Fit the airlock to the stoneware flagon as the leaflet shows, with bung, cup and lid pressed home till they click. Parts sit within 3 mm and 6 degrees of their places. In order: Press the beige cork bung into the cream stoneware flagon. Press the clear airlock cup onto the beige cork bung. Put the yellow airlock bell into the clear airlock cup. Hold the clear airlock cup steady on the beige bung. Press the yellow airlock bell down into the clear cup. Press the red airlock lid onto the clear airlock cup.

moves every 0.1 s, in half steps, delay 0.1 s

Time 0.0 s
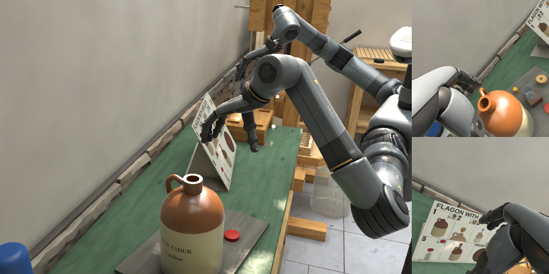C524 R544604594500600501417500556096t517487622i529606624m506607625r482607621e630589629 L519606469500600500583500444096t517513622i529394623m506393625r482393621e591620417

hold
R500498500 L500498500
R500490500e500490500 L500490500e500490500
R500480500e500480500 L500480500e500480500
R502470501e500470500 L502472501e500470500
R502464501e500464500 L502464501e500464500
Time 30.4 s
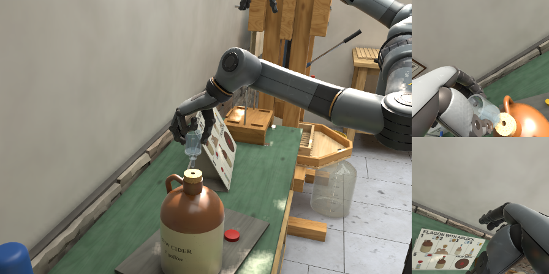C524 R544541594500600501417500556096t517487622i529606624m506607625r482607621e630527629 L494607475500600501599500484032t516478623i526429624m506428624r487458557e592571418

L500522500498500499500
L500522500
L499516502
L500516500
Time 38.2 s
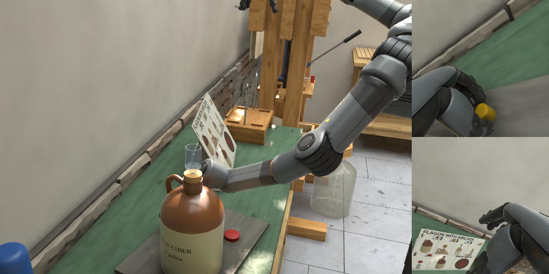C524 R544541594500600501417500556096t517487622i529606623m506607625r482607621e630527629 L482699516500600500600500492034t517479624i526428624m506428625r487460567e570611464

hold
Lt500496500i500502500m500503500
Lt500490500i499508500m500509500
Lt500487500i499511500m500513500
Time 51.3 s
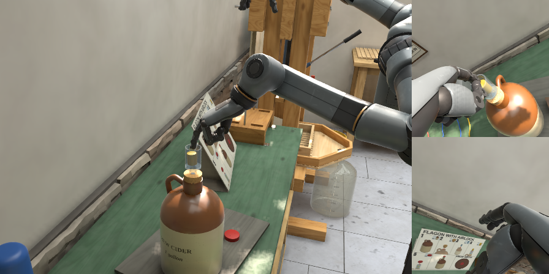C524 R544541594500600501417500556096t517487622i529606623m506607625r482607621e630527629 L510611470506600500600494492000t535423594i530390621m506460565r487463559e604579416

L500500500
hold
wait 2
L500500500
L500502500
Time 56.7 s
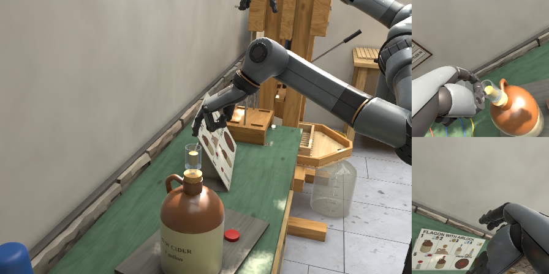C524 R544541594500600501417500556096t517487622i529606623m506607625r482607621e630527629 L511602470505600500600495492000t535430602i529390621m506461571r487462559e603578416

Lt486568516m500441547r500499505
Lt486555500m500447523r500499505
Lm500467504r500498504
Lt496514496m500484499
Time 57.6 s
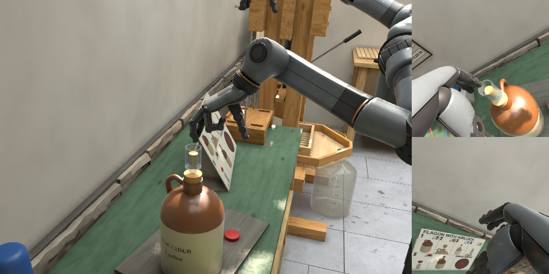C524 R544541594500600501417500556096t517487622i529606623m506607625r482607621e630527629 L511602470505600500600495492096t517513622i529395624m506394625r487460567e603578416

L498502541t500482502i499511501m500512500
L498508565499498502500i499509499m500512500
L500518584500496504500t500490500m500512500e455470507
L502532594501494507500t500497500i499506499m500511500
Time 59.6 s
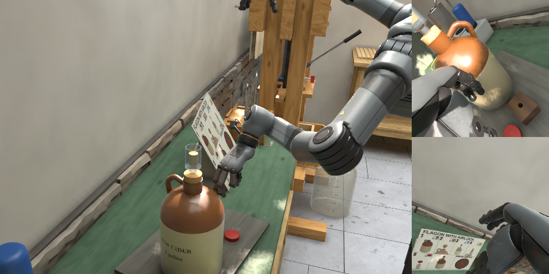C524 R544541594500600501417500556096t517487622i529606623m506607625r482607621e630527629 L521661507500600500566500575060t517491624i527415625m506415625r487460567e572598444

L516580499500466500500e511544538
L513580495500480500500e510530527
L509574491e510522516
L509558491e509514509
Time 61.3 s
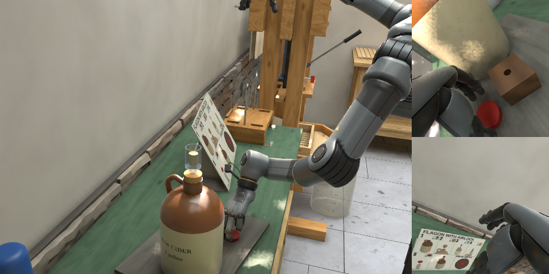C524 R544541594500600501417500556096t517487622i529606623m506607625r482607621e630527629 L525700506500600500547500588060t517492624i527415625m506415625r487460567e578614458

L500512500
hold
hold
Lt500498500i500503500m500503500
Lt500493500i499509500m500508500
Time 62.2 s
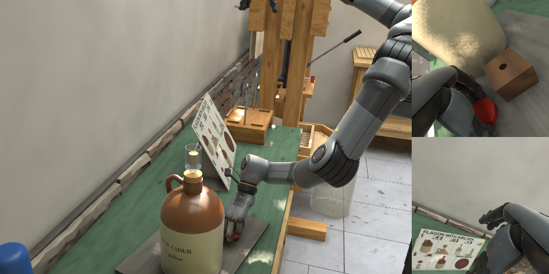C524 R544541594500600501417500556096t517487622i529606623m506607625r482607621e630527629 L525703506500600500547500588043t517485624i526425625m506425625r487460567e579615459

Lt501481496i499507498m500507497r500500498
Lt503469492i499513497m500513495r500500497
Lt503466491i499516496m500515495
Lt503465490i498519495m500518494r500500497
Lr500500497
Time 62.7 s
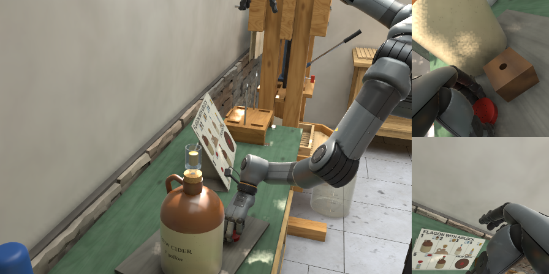C524 R544541594500600501417500556096t517487622i529606623m506607625r482607621e630527629 L525703506500600500547500588040t516483623i526426625m506426624r487460564e579615459

Lt504466490r500500497
Lm500518494r500500497
L500496500
L500480500r500499497e494490490
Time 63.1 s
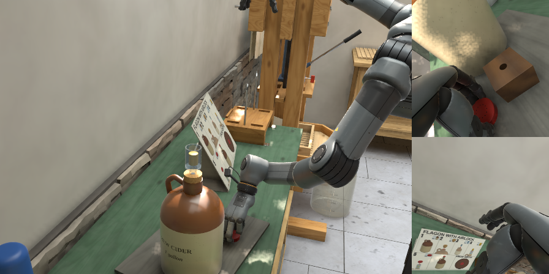C524 R544541594500600501417500556096t517487622i529606623m506607625r482607621e630527629 L525703506500600500547500588040t516483624i526426624m506426624r487460561e579615459

L500462500500502500500e491484482
L497446501500504500500
L495436502500506500500r500499499
L489420504500514500500
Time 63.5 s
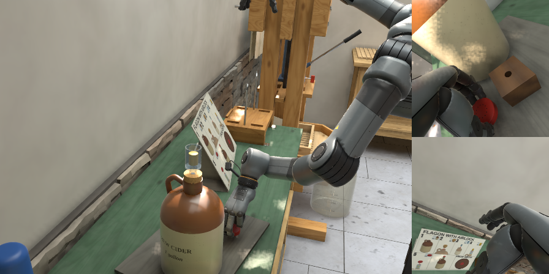C524 R544541594500600501417500556096t517487622i529606623m506607625r482607621e630527629 L525696506500600500548500588040t516483624i526426624m506426624r487459558e578612456

L482410505498524499500e479458464
L477402507498528499500e475450464
L476400509500528500500e477448465
L476400509500528500500
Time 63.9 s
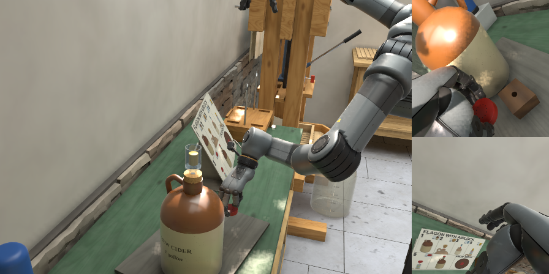C524 R544541594500600501417500556096t517487622i529606623m506607625r482607621e630527629 L521676507500600500561501579040t516483624i526426624m506426624r487458557e574604448

L476398509501530498500
L479398508501530498500
L477398507500530500500e483440474
L477398507500528500500e482434478
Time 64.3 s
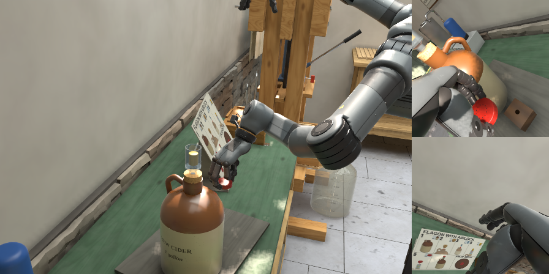C524 R544541594500600501417500556096t517487622i529606623m506607625r482607621e630527629 L516654509500600500578500563040t516483624i526426624m506426624r487458557e570592441

L476396509500528500500
L476400509501530498500
L477398507500530500500
L475398501500530500500
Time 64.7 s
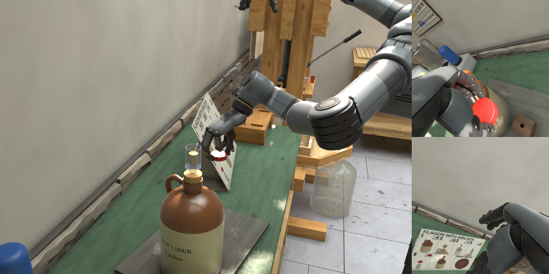C524 R544541594500600501417500556096t517487622i529606623m506607625r482607621e630527629 L511631511500600500590500544040t516483624i526426624m506426624r487458557e567578436

L475402493500532500500
L473414474501532498500
L471430458501532498500
L472452443500530500500e549486461
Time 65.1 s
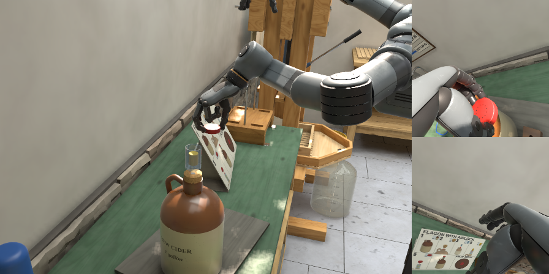C524 R544541594500600501417500556096t517487622i529606623m506607625r482607621e630527629 L506610509500600500598500521040t516483624i526426624m506426624r487458557e570563430

L472468427500528500500t506466490r500499499e555538464
L473484417500524500500e557556467
L475496413499522502500e554548475
L477502418499520502500e550540479
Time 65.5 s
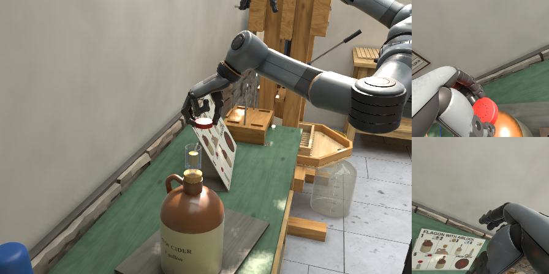C524 R544541594500600501417500556096t517487622i529606623m506607625r482607621e630527629 L500603494501600500600499500040t518483624i526426624m506427624r486457556e581566422

L479502428499518502500
L485500447500514500500
L490500464500508500500t502465490
L495500482
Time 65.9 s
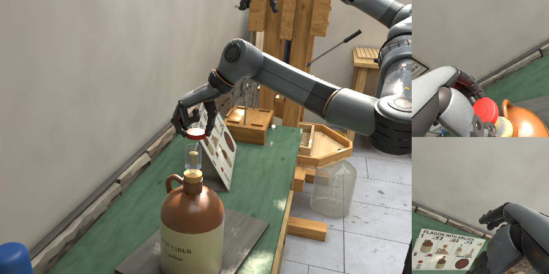C524 R544541594500600501417500556096t517487622i529606623m506607625r482607621e630527629 L495603478500600500599500486040t518483624i526426624m506427624r486457556e590573419

hold
hold
hold
hold
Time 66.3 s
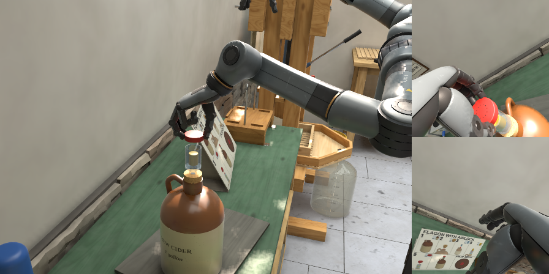C524 R544541594500600501417500556096t517487622i529606623m506607625r482607621e630527629 L494603476500600500599500485040t517483624i526426624m506427624r486457556e591574419

L499510497497502501500
L498522495
L499522497
L499516497
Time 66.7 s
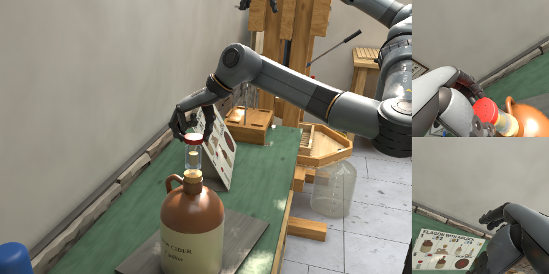C524 R544541594500600501417500556096t517487622i529606623m506607625r482607621e630527629 L494605475499600499599501484040t517483624i526426624m506427624r486457556e591574419

L500510500
L502504501
hold
hold
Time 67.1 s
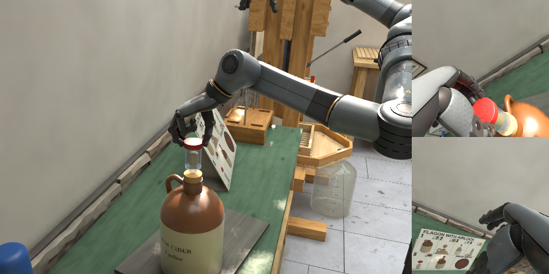C524 R544541594500600501417500556096t517487622i529606623m506607625r482607621e630527629 L494608475499600499599501484040t517483624i526426624m506427624r486457556e592575419

L500500500
L500504500
L500508500
L500510500
L500510500
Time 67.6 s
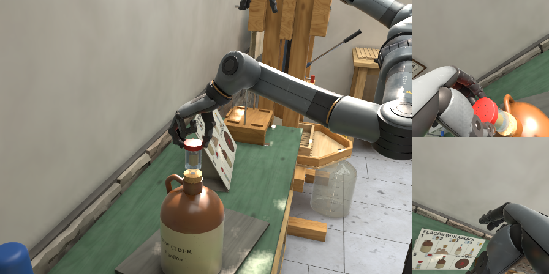C524 R544541594500600501417500556096t517487622i529606623m506607625r482607621e630527629 L494609475499600499599501484040t517483624i526426624m506427624r486457556e592575419

L500510500
L500508500
hold
Lt502465490i499518496
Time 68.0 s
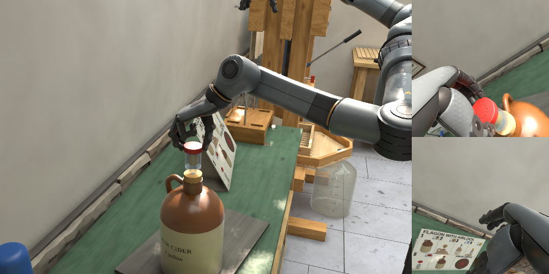C524 R544541594500600501417500556096t517487622i529606623m506607625r482607621e630527629 L494611475499600499599501484040t517483624i526426624m506427624r486457556e592576419

hold
hold
L500506500
L500512500
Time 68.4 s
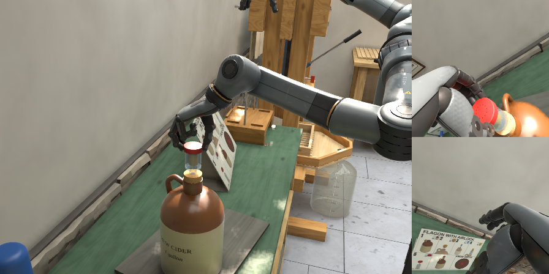C524 R544541594500600501417500556096t517487622i529606623m506607625r482607621e630527629 L494611475499600499599501484040t516483624i526427625m506427624r486457556e592576419

L501516498
L501520498
hold
L499518497
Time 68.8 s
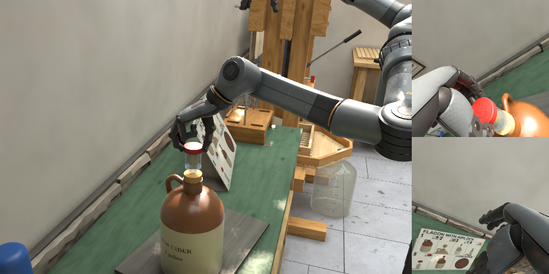C524 R545541594500600501417500556096t517487622i529606623m506607625r482607621e630527629 L494612475498600499599502484040t516483624i526427625m506427624r486457556e592576419

L499518497499500497500
hold
L498516499
L499510497
L499506497
L498502499
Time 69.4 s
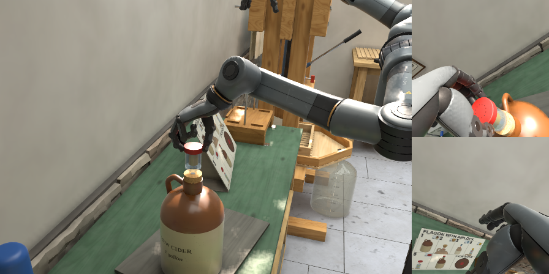C524 R545541594500600501417500556096t517487622i529606623m506607625r482607621e630527629 L494612475498600499599501484040t515483624i526427625m506427624r486457556e592576419

L498498499t505466490e499490497
L498496499
L498496499
hold
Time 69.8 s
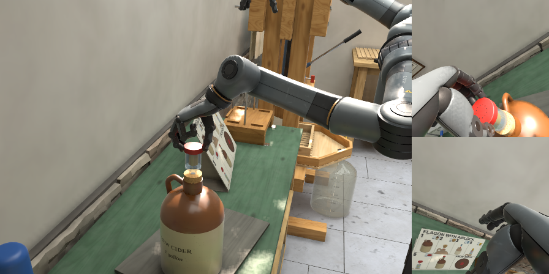C524 R544541594500600501417500556096t517487622i529606623m506607625r482607621e630527629 L494611475500600499599500484040t516483624i526427625m506427624r486457556e592575419

L500496500
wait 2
L500498500t502482497i499509499m500509498
L500500500t500499500i500500501m500501500
Lt500501500i500499500m500499500
Lt500501500i500498500m500498500
Lt500501499i500498499
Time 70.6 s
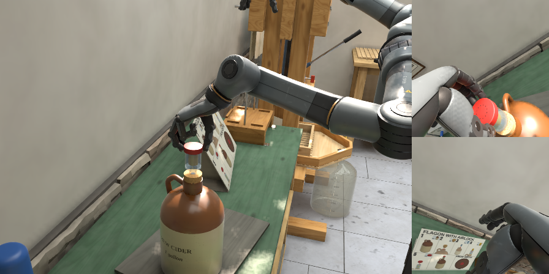C524 R544541594500600501417500556096t517487622i529606623m506607625r482607621e630527629 L494611475499600499599501484044t516486624i526425625m506425625r486457556e592575419

Lt500502500i500497500m500498500
Lt501506500i501493500m500492500r500502504
Lt501504500m500493500r500503506
Lt501501500r500502507
L500498500t501500500i500498500m500498500r500501506
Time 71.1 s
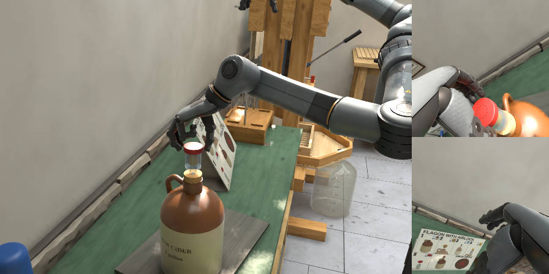C524 R544541594500600501417500556096t517487622i529606623m506607625r482607621e630527629 L494611475499600499599500484055t517491624i527419625m506419625r487459560e592575419

L500484500t500505500i501493500m500493500r500500504
L502468501t500506500i501493500m500493500r500500503
L501456507
L502454519
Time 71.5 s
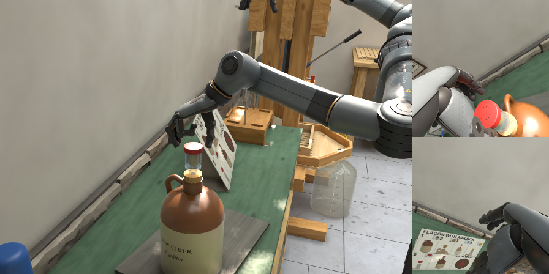C524 R544541594500600501417500556096t517487622i529606623m506607625r482607621e630527629 L494608475499600499599501484065t517494624i527412625m506412625r487460566e591575419

L504464544
L505482569
L505490584
L507492588e456452519
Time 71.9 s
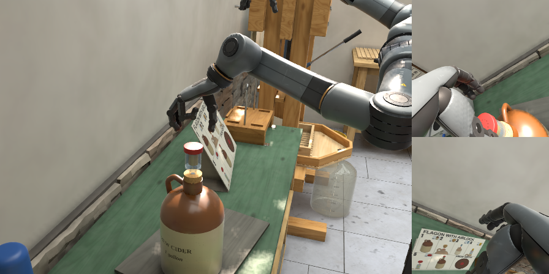C524 R544541594500600501417500556096t517487622i529606623m506607625r482607621e630527629 L495600484499600498599500484069t517496624i527411625m506410625r487460567e586570421

L507492579e457448522
L506494562e466452520
L506496545
L504496529
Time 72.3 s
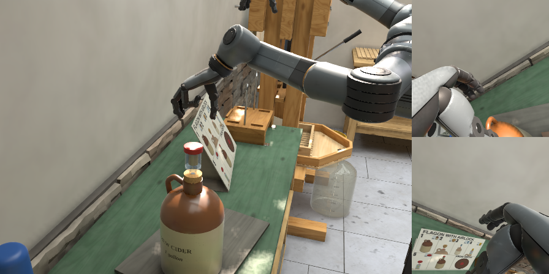C524 R544541594500600501417500556096t517487622i529606623m506607625r482607621e630527629 L496599499500600498599500484069t517496624i527411625m506410625r487460567e576559425

L502498514
hold
hold
hold
